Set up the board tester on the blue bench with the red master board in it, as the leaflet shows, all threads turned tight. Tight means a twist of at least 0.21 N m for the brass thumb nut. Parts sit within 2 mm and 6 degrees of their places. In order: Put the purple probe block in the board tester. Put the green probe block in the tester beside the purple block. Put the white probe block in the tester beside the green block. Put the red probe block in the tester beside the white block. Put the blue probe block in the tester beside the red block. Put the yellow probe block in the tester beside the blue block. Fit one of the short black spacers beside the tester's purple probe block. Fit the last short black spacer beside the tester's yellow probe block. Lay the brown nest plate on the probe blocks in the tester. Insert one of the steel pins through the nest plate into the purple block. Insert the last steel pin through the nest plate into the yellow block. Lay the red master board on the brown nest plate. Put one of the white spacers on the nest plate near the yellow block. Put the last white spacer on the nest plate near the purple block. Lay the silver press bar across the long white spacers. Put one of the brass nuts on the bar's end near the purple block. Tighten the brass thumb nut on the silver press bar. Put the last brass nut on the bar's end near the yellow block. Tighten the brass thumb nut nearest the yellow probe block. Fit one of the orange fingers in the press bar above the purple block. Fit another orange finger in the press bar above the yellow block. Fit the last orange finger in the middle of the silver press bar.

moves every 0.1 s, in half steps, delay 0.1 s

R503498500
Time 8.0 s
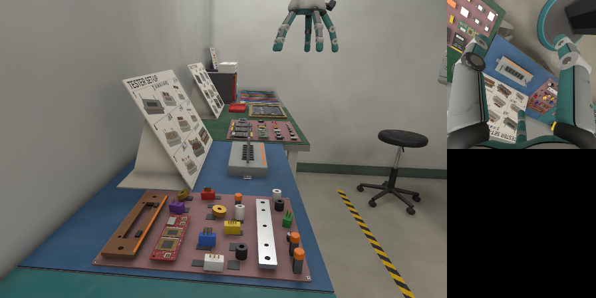C519 R558496467500600500461500408158t500410647i585472647m553573647r447573647l415472647e622384404

Ri502499499l498499499
Ri510497495l490497495
Ri519494489l481494489
Ri518494489l482494489
Ri516495489l484495489
Ri512496491l488496491
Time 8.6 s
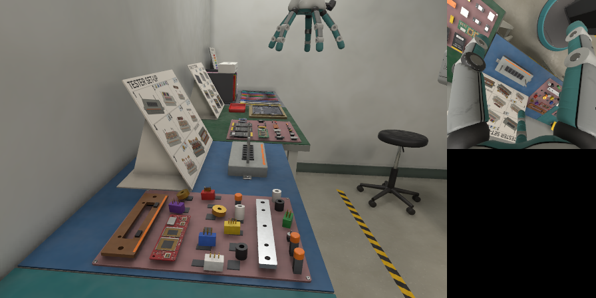C519 R558496467500600500461500408158t500410647i603466637m553573647r447573647l397466637e622384404

hold
hold
Rt500496498i503499497m499499500r501499500l497499497
Rt500482489i503499496m497496501r503496501l501500501
Rt500480487m491488504r509488504l512504510
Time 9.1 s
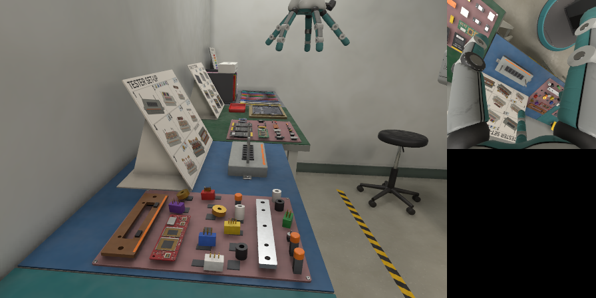C519 R558496467500600500461500408158t500404643i614463628m552571647r448571647l386463628e622384404

Rt500480486i500500499m491488504r509488504l512504510
Rt500487490i497501502m491488504r509488504l512504509
Rt500492493m491488502r509488502l513504508
Rm491488502r509488502l513504508
Rm491488501r509488501l513504507
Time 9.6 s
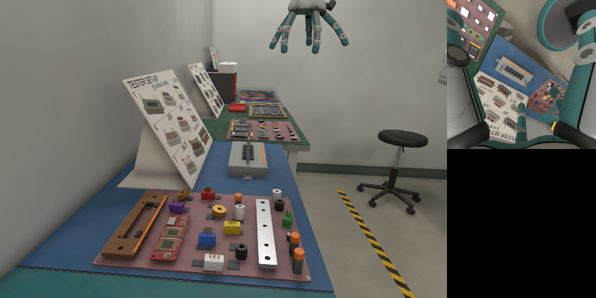C519 R558496467500600500461500408152t500382628i610464630m539554652r461554652l404469642e622384404

Rm491488500r509488500l514505506
Rm491488500r509488500l514505506
Rm491488499r509488499l514505505
Rm492488498r508488498l514505504
Rm492488497r508488497l514505503
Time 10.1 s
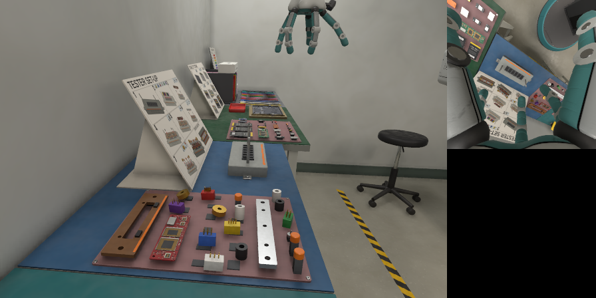C519 R558496467500600500461500408120t500382627i610464630m525535652r475535652l427476652e622384404

Rm492488497r508488497l515505503
Rm492489497r508489496l515504502
R503498500m493491497r508489495l515504501
Rr508489495l515505500
R504498498r508489494l514505499
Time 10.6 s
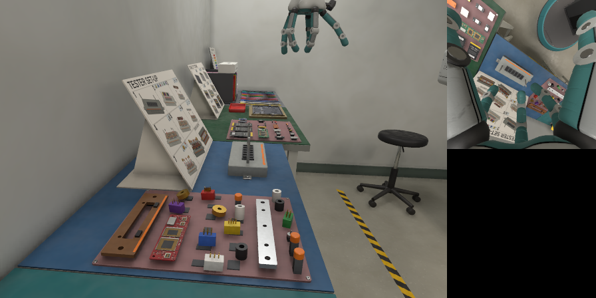C519 R558496467500600500461500408094t500382627i610464630m514520647r487517645l449483654e622384404

Rr508490493l514505499
R503498500r507490493l514505498
Rr507490492l514505497
R495500493500502500500r507491492l512504497
R484506478500506500500r506491491l510503497
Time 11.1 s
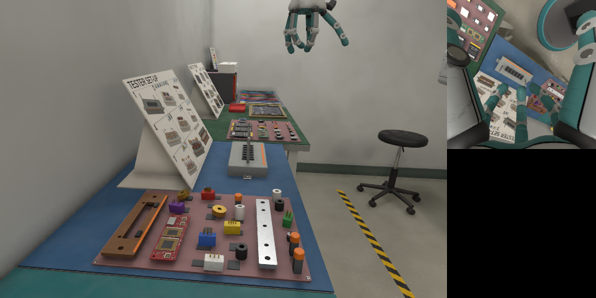C519 R558496466500600500461500408081t500382627i610464630m513519647r497504636l468490652e622384404

R467514461501510498500r506492491l507502497
R450520444500514497500r506492490l505501497
R438524428500518497500r505493490l504501497
R429528417500520497500r505493490
R424528413500522497500r505494489
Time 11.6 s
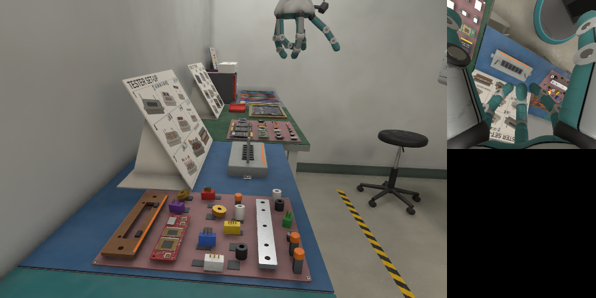C519 R545501452503600500449502414085t500382627i610464630m513519647r506492621l478493647e617385403

R423530415500522497500r504494489
R424530416500522497500r504495489
R424530416500522497500r503495489
R426530415500522497500r502497491
R426530415500522497500r501498492
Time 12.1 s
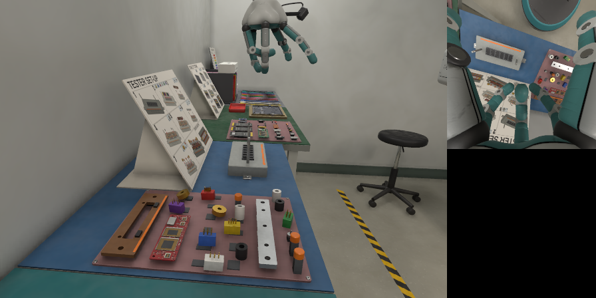C519 R524509429507600500433505426092t500382627i610464630m513519647r512483605l479493647e602391400

R426528415500522497500r501499494
R424528416501522498500r500500495
R424530416501522498500r500500495
R424530416501522498500r500501496
R424530416501522498500r500501496
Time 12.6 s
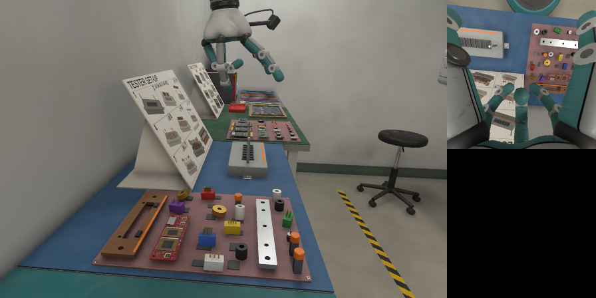C519 R500519403511599500418509444093t500382627i610464630m513519647r513483595l479493647e581404393

R424530416501522496500
R429528420501520496500
R438524428501518498500
R452518443500516500500
R467512461500510500500
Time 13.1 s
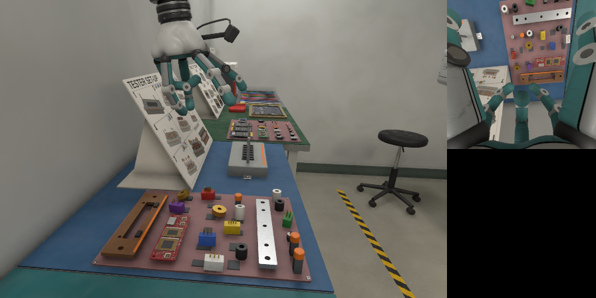C519 R483526384515599500410513459092t500382627i610464630m513519647r513483593l479493647e568418386

R481506479500506500500
hold
hold
hold
hold
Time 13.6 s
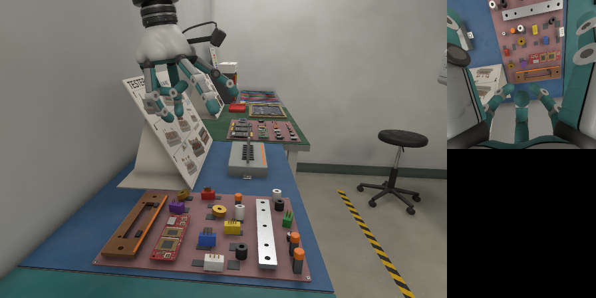C519 R479527380515599500408514463092t500382627i610464630m513519647r513483593l479493647e564424383

hold
hold
R503498503
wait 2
R502496501
R502498501
R504506501e498510499
R504522501e500524500
R502536501e498540499
